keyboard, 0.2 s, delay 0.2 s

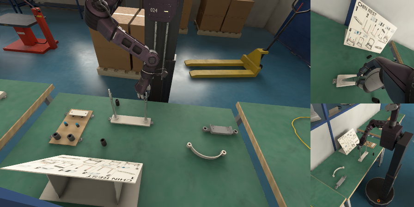R -19 508 519, 18 96 20, -64 27 -72, 4, tips 14 31 104, 21 50 105, 4 44 104, -8 36 47, -18 35 43. Base. Camera 741, 4 73 68, 100 -6 0

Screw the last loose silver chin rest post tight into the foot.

> w1 e24 x4 index 0 1 1
